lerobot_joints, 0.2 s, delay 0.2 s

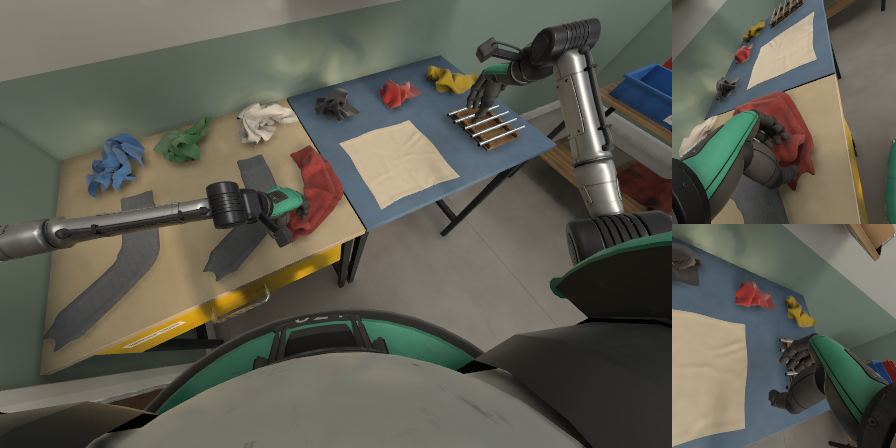R joints 34 43 -6 87 34 -78 16, 581 -437 948, 0 0 -100, 97 -25 0, 44, tips 16 17 124, 21 76 125, 4 76 125, -13 76 122, -28 78 109. L joints 67 52 -97 121 34 -45 44, 387 55 813, 0 0 -100, -72 69 0, 42, tips 15 -18 124, 21 -75 125, 4 -76 125, -13 -76 122, -28 -78 109. Torso joints 284. Base. Head -8 57. Camera 104 -9 1319, 46 -7 -88, -13 -99 1
{"right_j1.pos": 34.2, "right_j2.pos": 43.0, "right_j3.pos": -5.6, "right_j4.pos": 87.3, "right_j5.pos": 34.1, "right_j6.pos": -77.7, "right_j7.pos": 15.8, "right_grip.pos": 46, "right_thumb_x.pos": 15.5, "right_thumb_y.pos": 16.7, "right_thumb_z.pos": 124.1, "right_index_x.pos": 20.8, "right_index_y.pos": 76.3, "right_index_z.pos": 125.1, "right_middle_x.pos": 3.9, "right_middle_y.pos": 76.0, "right_middle_z.pos": 125.2, "right_ring_x.pos": -12.6, "right_ring_y.pos": 76.5, "right_ring_z.pos": 121.8, "right_little_x.pos": -28.0, "right_little_y.pos": 78.1, "right_little_z.pos": 109.3, "left_j1.pos": 67.2, "left_j2.pos": 51.9, "left_j3.pos": -97.1, "left_j4.pos": 121.1, "left_j5.pos": 34.1, "left_j6.pos": -45.0, "left_j7.pos": 43.8, "left_grip.pos": 44, "left_thumb_x.pos": 15.1, "left_thumb_y.pos": -18.5, "left_thumb_z.pos": 124.3, "left_index_x.pos": 21.1, "left_index_y.pos": -75.4, "left_index_z.pos": 125.4, "left_middle_x.pos": 4.2, "left_middle_y.pos": -75.6, "left_middle_z.pos": 125.4, "left_ring_x.pos": -12.6, "left_ring_y.pos": -75.6, "left_ring_z.pos": 121.7, "left_little_x.pos": -27.8, "left_little_y.pos": -77.7, "left_little_z.pos": 109.1, "t1.pos": 283.7, "forward.pos": 0.0, "left.pos": 0.0, "turn_left.pos": 0.0, "pan.pos": -7.5, "tilt.pos": 57.4}

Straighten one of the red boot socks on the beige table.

{"right_j1.pos": 34.2, "right_j2.pos": 43.0, "right_j3.pos": -5.6, "right_j4.pos": 87.3, "right_j5.pos": 34.1, "right_j6.pos": -77.7, "right_j7.pos": 15.8, "right_grip.pos": 46, "right_thumb_x.pos": 15.4, "right_thumb_y.pos": 17.0, "right_thumb_z.pos": 124.1, "right_index_x.pos": 20.7, "right_index_y.pos": 75.6, "right_index_z.pos": 125.1, "right_middle_x.pos": 3.9, "right_middle_y.pos": 76.1, "right_middle_z.pos": 125.2, "right_ring_x.pos": -12.6, "right_ring_y.pos": 76.6, "right_ring_z.pos": 121.8, "right_little_x.pos": -27.9, "right_little_y.pos": 77.5, "right_little_z.pos": 109.3, "left_j1.pos": 65.3, "left_j2.pos": 51.0, "left_j3.pos": -97.5, "left_j4.pos": 119.1, "left_j5.pos": 32.2, "left_j6.pos": -43.5, "left_j7.pos": 44.0, "left_grip.pos": 44, "left_thumb_x.pos": 15.2, "left_thumb_y.pos": -18.1, "left_thumb_z.pos": 124.3, "left_index_x.pos": 21.1, "left_index_y.pos": -75.5, "left_index_z.pos": 125.3, "left_middle_x.pos": 4.2, "left_middle_y.pos": -75.6, "left_middle_z.pos": 125.4, "left_ring_x.pos": -12.5, "left_ring_y.pos": -75.7, "left_ring_z.pos": 121.7, "left_little_x.pos": -27.8, "left_little_y.pos": -77.9, "left_little_z.pos": 109.0, "t1.pos": 283.8, "forward.pos": -0.1, "left.pos": 0.0, "turn_left.pos": 0.0, "pan.pos": -7.5, "tilt.pos": 57.4}
